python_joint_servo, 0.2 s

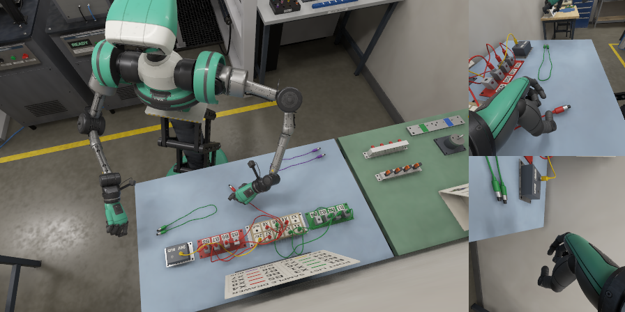R joints 40 27 -51 93 12 -51 -20, 608 -86 991, 63 -37 -68, 50 86 0, 15, tips 17 26 107, 17 68 108, 6 43 74, -10 40 66, -21 39 59. L joints 3 88 -45 95 -31 43 115, 304 354 893, -29 -41 -87, -82 57 0, 17, tips 17 -24 106, 17 -69 108, 6 -43 74, -10 -40 66, -21 -39 59. Torso joints 382. Base. Camera 701 467 2021, -46 -13 -88, -21 98 -3
right.servo_j([0.693, 0.467, -0.892, 1.615, 0.210, -0.886, -0.350])
right.gripper.move(0.015)
right.move_thumb(0.017, 0.026, 0.107)
right.move_index(0.017, 0.068, 0.108)
right.move_middle(0.006, 0.043, 0.074)
right.move_ring(-0.010, 0.040, 0.066)
right.move_little(-0.021, 0.039, 0.059)
left.servo_j([0.059, 1.533, -0.780, 1.659, -0.544, 0.748, 2.004])
left.gripper.move(0.017)
left.move_thumb(0.017, -0.024, 0.106)
left.move_index(0.017, -0.069, 0.108)
left.move_middle(0.006, -0.043, 0.074)
left.move_ring(-0.010, -0.040, 0.066)
left.move_little(-0.021, -0.039, 0.059)
torso.move(0.382)
base.move(0.000, 0.000, 0.000)

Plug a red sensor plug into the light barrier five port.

left.servo_j([0.033, 1.506, -0.802, 1.676, -0.545, 0.694, 1.973])
left.move_index(0.017, -0.069, 0.107)
left.move_ring(-0.010, -0.041, 0.065)
